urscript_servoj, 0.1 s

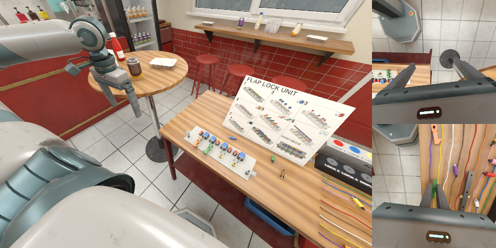R joints 102 106 -110 117 -97 84 -61, 321 -620 40, 0 0 -100, 96 -28 0, 15. L joints 12 101 4 134 109 -94 44, 348 448 231, 0 0 -100, 0 100 0, 128. Torso joints 710. Base. Camera 121 37 574, 59 32 -74, 48 -88 0
servoj([1.7887, 1.8534, -1.9188, 2.0506, -1.6884, 1.4714, -1.0704]) # right
rq_move(226) # right
servoj([0.2104, 1.7685, 0.0737, 2.3397, 1.9104, -1.6376, 0.7678]) # left
rq_move(0) # left
set_torso([0.710])
set_base([0.000, 0.000, 0.0000])

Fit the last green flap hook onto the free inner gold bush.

servoj([1.8298, 1.7944, -1.8958, 2.1915, -1.6592, 1.5413, -0.7438]) # right
rq_move(255) # right
servoj([0.2067, 1.7689, 0.0749, 2.3388, 1.9093, -1.6358, 0.7670]) # left
set_base([0.000, 0.000, 0.0004])
